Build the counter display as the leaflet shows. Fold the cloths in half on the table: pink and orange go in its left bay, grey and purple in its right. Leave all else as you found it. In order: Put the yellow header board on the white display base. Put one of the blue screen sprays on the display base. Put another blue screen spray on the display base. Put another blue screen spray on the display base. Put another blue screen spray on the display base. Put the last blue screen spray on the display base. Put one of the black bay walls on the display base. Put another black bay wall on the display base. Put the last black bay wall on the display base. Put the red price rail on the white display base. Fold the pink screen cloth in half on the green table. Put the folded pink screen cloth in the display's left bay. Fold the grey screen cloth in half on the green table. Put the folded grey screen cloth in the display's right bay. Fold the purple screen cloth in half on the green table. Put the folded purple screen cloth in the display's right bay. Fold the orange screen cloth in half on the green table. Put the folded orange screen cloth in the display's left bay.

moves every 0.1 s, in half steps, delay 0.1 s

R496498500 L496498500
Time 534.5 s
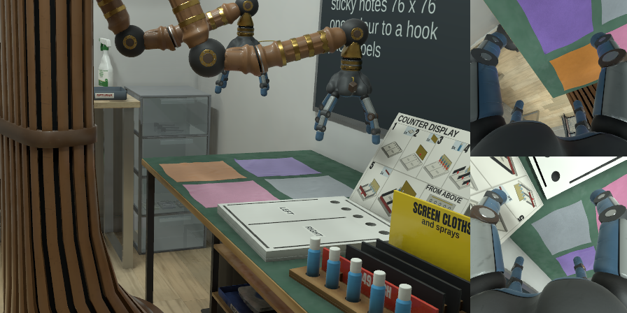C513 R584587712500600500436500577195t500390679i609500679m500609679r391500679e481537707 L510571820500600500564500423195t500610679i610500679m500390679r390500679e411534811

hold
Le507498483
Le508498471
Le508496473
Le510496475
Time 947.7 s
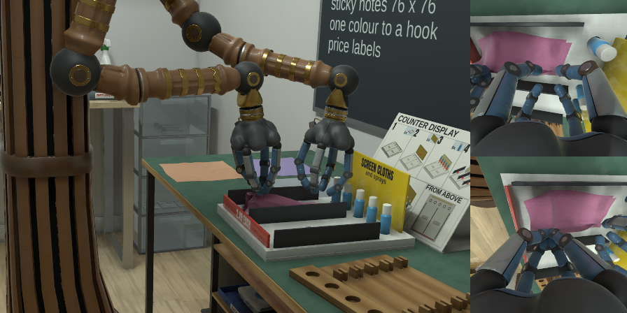C513 R522612650518598503589485457000t500490679i508500682m499509681r488502680e414539606 L560614662484598492542515589047t500534679i533500679m500467679r467500680e477519703

R499472512 L496488500
R499472512 L496488500
R497474510 L496490502500500502500
R495478508 L496490502
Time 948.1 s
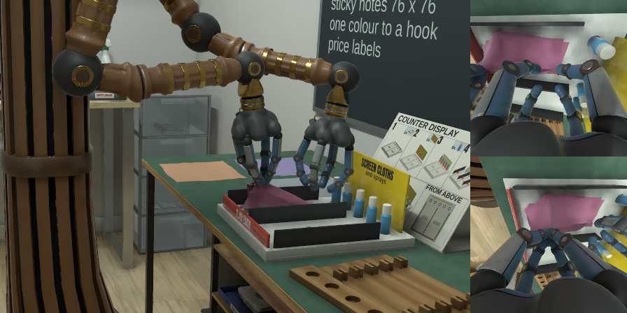C513 R522606652518598503589485457000t500490679i508500682m499509681r488502680e415540606 L560612662483598491542516589050t500535679i534500679m500465679r466500679e477519704

R498482506 L496488500
R498484506 L494488500
R498488506 L494490502
R498492504 L496490502500500502500
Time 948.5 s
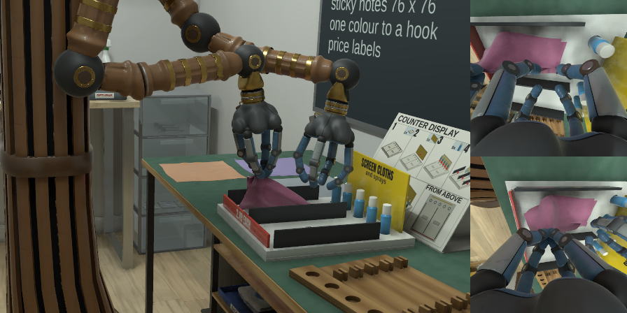C513 R522603653517598503589486457000t500490679i508500682m499509681r488502680e416540606 L560610662482598491542516589050t500535679i534500679m500465679r466500679e476520704

R498494502
hold
hold
hold
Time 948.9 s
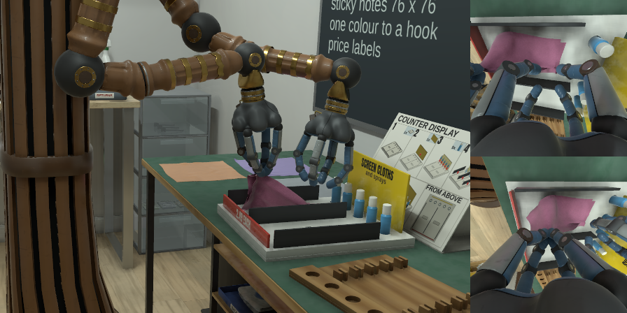C513 R522602654517598503589486457000t500490679i508500682m499509681r488502680e416540606 L560609662481598491542516589050t500535679i534500679m500465679r466500679e477519704

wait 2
R496498504 L494498500498500502500
R496496506 L488498497496500504500
R493494508502500498500 L482498495496500506500
R491494509502500496500 L479498492495500508500
R489494511500500496500 L473498490493502510500
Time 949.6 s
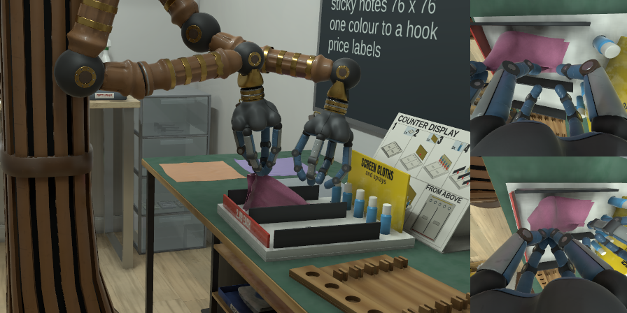C513 R522601655518598504589485457000t500490679i508500682m499509681r488502680e415540606 L558609661478597489541520589050t500535679i534500679m500465679r466500679e476520704

R491492511500500496500 L469498490491502511500
R491490511502500496500 L467500487491500511500
R491490513502500494500 L469500488491500511500
R491492511 L473498490491502511500
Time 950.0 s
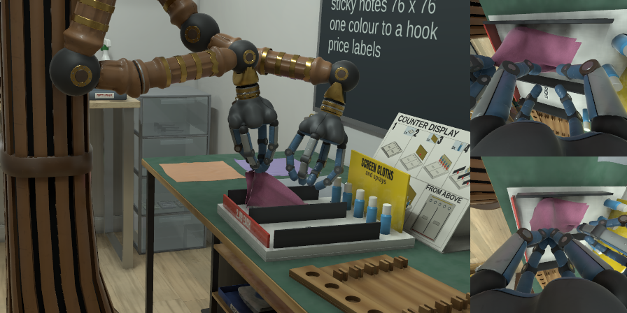C513 R520600657521598505589483457000t500490679i508500682m499509681r488502680e413539605 L551609658471594484540528587050t500535679i534500679m500465679r466500679e476520704

R491494509500500496500 L477496492493502510500
R493496508 L482498495495500508500
R494496506 L486500497
L492498499498500502500
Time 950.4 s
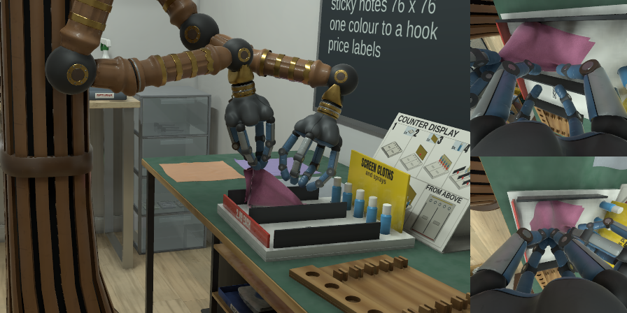C513 R519599659523597505588481456000t500490679i508500682m499509681r488502680e412538605 L546609656464591479538535586050t500535679i534500679m500465679r466500679e476520704

R498498502
hold
hold
hold
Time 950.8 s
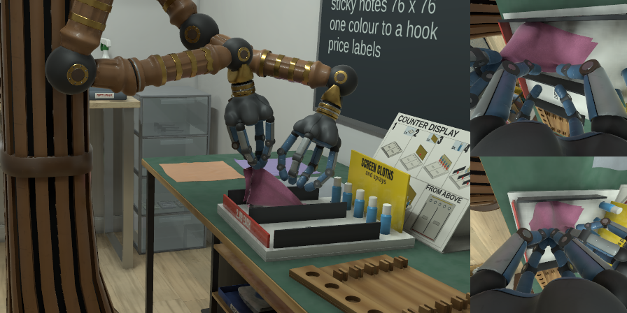C513 R519599659524597505588481456000t500490679i508500682m499509681r488502680e412538605 L545609656463590479538536585050t500535679i534500679m500465679r466500679e476520704

hold
hold
hold
R494502500
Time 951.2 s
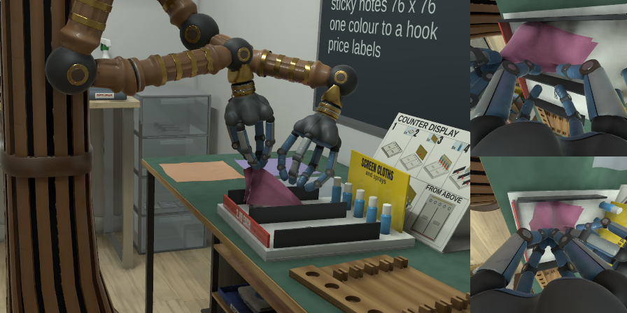C513 R519599659523597505588481456000t500490679i508500682m499509681r488502680e412538605 L545609656463590479538536585050t500535679i534500679m500465679r466500679e476520704

R492504497 L496500502498500498500
R490506493 L494502500498500496500
R491508491 L492502499498498496500
R487512489 L494500500498498494500
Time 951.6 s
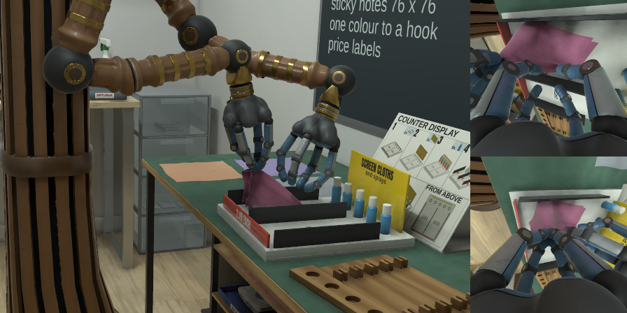C513 R518600658523597505588481457000t500490679i508500682m499509681r488502680e410538604 L545610656465591478539536585050t500535679i534500679m500465679r466500679e474521704

R483516487 L492502501496500494500
R483520487 L492504501497500492500
R483522485 L492506501497498492500
R485524483 L492506499497498492500
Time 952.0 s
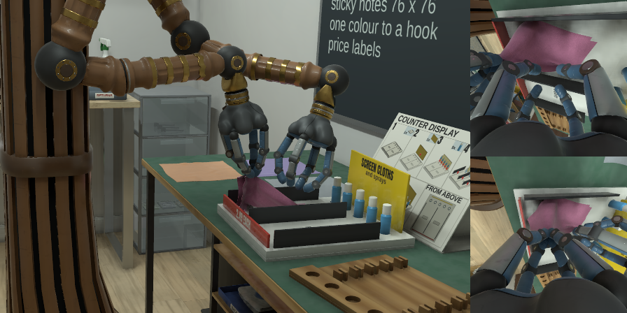C513 R515604655523597505588481456000t500490679i508500682m499509681r488502680e407536603 L544611655470592476540535585050t500535679i534500679m500465679r466500679e469525706

R487524483 L492504499497500492500
R491522485 L490504501497500492500
R493520485 L492504501497498492500
R495518490 L494504500496498494500
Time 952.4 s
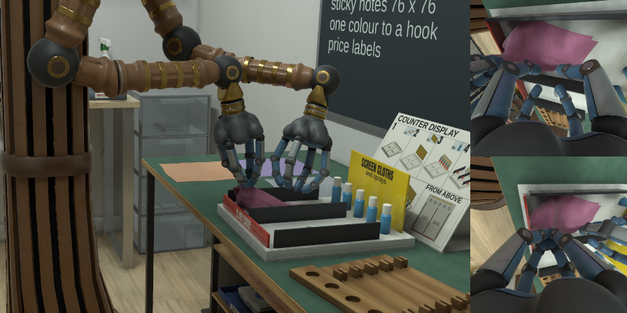C513 R513610651523597505588481457000t500490679i508500682m499509681r488502680e403535602 L543612655475593473541535584050t500535679i534500679m500465679r466500679e463529707

R495514492 L494502500498500496500
R494510494 L496502502498500496500
R494506498 L496500502
R496502500
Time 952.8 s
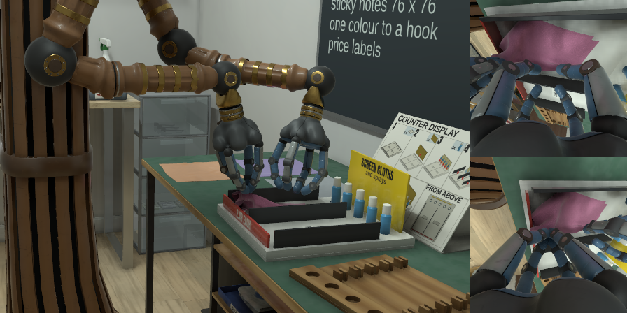C513 R512613649523597505588481456000t500490679i508500682m499509681r488502680e402534601 L542613655479593472542535584050t500535679i534500679m500465679r466500679e460531709

hold
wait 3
L496502500500500498500
L492506497502500498500
L488510497504500498500
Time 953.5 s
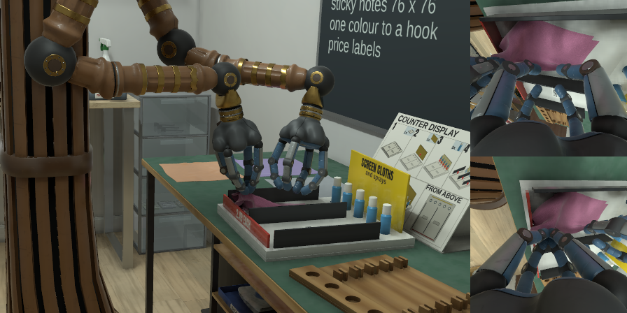C513 R512613649523597505588481456000t500490679i508500682m499509681r488502680e402534601 L542613655479594471542535584050t500535679i534500679m500465679r466500679e459532709

L486514495504498496500
L484518495504498496500
L483522493504500496500
L484524493504500496500
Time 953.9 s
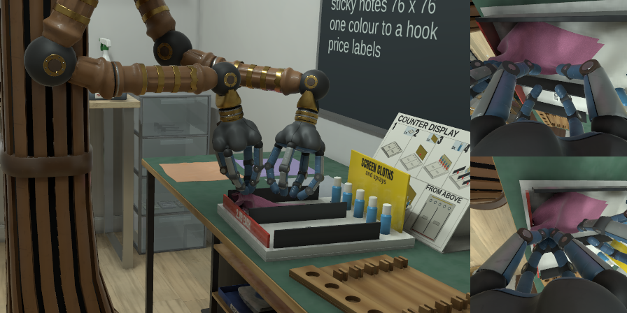C513 R512613649523597505588481456000t500490679i508500682m499509681r488502680e402534601 L540616654481595474542531585050t500535679i534500679m500465679r466500679e457533709

L488524497504500496500
L492522499
L492518499502498498500
L494514500
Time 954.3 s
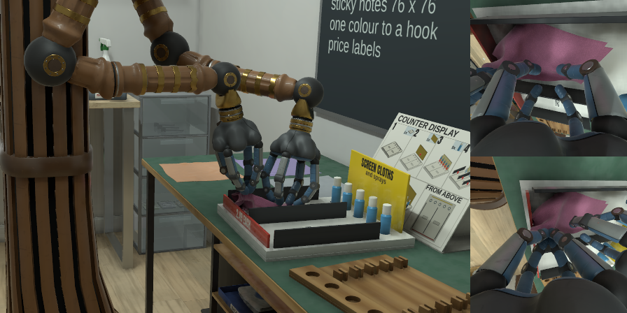C513 R512613649523597505588481456000t500490679i508500682m499509681r488502680e402534601 L538622653483596477543528586050t500535679i534500679m500465679r466500679e455534708

L494510500
hold
hold
hold
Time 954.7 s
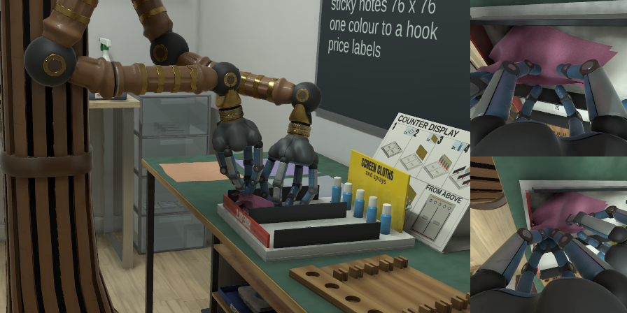C513 R512613649523597505588481456000t500490679i508500682m499509681r488502680e402534601 L537625653484596478542527586050t500535679i534500679m500465679r466500679e455534708

L500500502504500498500t500495500i495500500m500505500r505500500
L502502502508500499500
L504502502508500501500t500495500i495500500m500506500r505500500
L502500502506500500500t500495500i494500500m500506500r505500500
